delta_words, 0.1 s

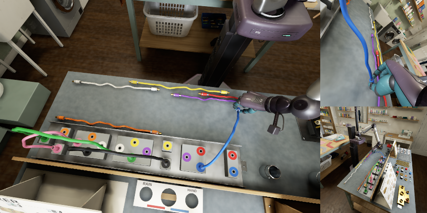R 363 606 262, 8 99 11, -79 0 61, 1, tips 15 36 124, 16 61 125, 6 45 63, -10 41 57, -22 42 51. Base. Camera 1506, 1 91 42, 100 -1 0

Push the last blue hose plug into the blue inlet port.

R left 9 up 26 near 34 tipnear 6 cw 1 tipleft 4 close 1t504524490i505475489m500500500r500502499l500500500
